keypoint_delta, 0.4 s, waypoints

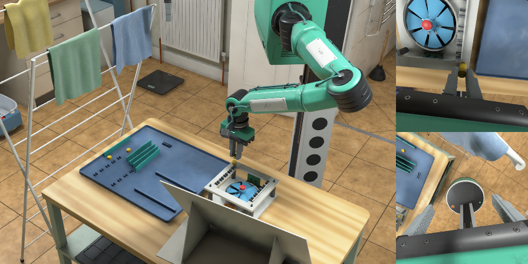R -110 721 1817, 0 100 0, -6 0 100, 110. L 135 1046 1349, -1 100 0, -76 0 65, 15. Base. Camera 2018, 0 58 82, 100 -1 0

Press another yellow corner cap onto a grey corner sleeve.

R500499500500501500500501500 L576498441506501497496501506 B500500500
